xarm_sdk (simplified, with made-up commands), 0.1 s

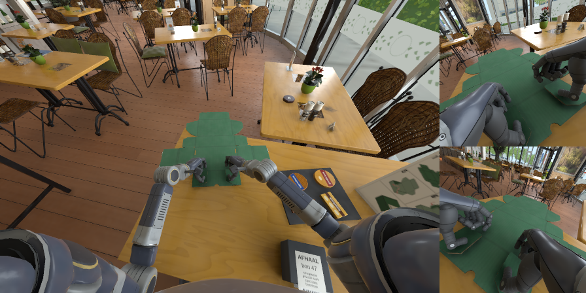R 457 -59 14, -4 41 -91, 98 18 4, 27, tips 20 17 107, 16 76 108, 6 43 74, -10 40 66, -21 39 60. L 456 50 10, -4 -41 -91, -98 18 -3, 27, tips 19 -18 107, 16 -75 107, 6 -44 74, -10 -40 66, -21 -39 60. Base. Head -3 52. Camera 109 -4 655, 62 -3 -78, -5 -100 0
right.set_servo_cartesian([457.2, -58.7, 13.5, 177.7, -24.0, 101.3])
right.set_gripper_position(240)
right.move_thumb(20.0, 17.3, 106.9)
right.move_index(16.4, 75.5, 107.8)
right.move_middle(6.4, 43.3, 74.4)
right.move_ring(-9.8, 40.4, 66.2)
right.move_little(-21.4, 38.9, 59.5)
left.set_servo_cartesian([456.5, 50.1, 9.9, -177.8, -24.2, -101.2])
left.set_gripper_position(237)
left.move_thumb(18.7, -17.6, 106.6)
left.move_index(16.4, -75.1, 107.5)
left.move_middle(6.0, -43.7, 73.9)
left.move_ring(-10.0, -39.8, 66.0)
left.move_little(-21.3, -39.0, 59.7)
base.move(0.0, 0.0, 0.0)
head.move(-2.9, 51.6)

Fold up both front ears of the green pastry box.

right.set_servo_cartesian([457.6, -70.5, 38.3, 177.7, -22.1, 102.6])
right.set_gripper_position(237)
right.move_thumb(15.4, 18.3, 106.8)
right.move_index(16.4, 75.6, 107.9)
right.move_middle(6.4, 43.3, 74.5)
right.move_ring(-9.9, 40.5, 66.1)
right.move_little(-21.3, 38.9, 60.0)
left.set_servo_cartesian([457.7, 61.0, 35.2, -177.5, -22.6, -102.6])
left.set_gripper_position(238)
left.move_thumb(15.8, -17.6, 106.6)
left.move_index(16.2, -75.4, 107.3)
left.move_middle(6.0, -43.7, 74.1)
left.move_ring(-10.4, -40.0, 65.9)
left.move_little(-20.8, -39.1, 59.3)
base.move(0.0, 0.1, 0.0)
head.move(-2.8, 51.5)
